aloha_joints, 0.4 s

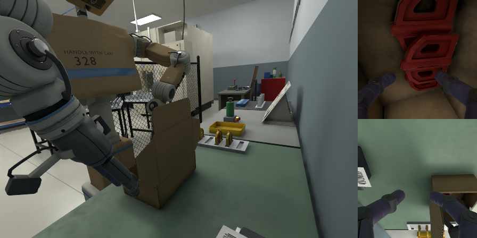R joints 91 22 -120 46 -52 41 -53, 521 -235 191, 0 42 -91, -100 0 0, 34, tips 0 -26 146, 0 25 147. L joints 71 3 -120 83 -34 -27 -16, 379 1 46, 28 -32 -91, 96 9 27, 55, tips 0 33 146, 0 -38 146. Torso joints 678. Base. Camera 766 -368 377, -60 76 -26, 79 60 -8
[1.240, 0.056, -2.086, 1.447, -0.586, -0.476, -0.279, 0.44, 0.000, 0.033, 0.146, 0.000, -0.038, 0.146, 1.581, 0.377, -2.089, 0.810, -0.908, 0.720, -0.925, 0.27, 0.000, -0.026, 0.146, 0.000, 0.025, 0.147, 0.678, 0.000, 0.000, 0.000]

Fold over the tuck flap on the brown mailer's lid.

[1.366, 0.145, -1.987, 1.665, -0.741, -0.467, -0.155, 0.39, 0.000, 0.033, 0.146, 0.000, -0.033, 0.147, 1.582, 0.377, -2.089, 0.810, -0.908, 0.720, -0.925, 0.28, 0.000, -0.026, 0.146, 0.000, 0.025, 0.146, 0.678, 0.000, 0.000, 0.000]
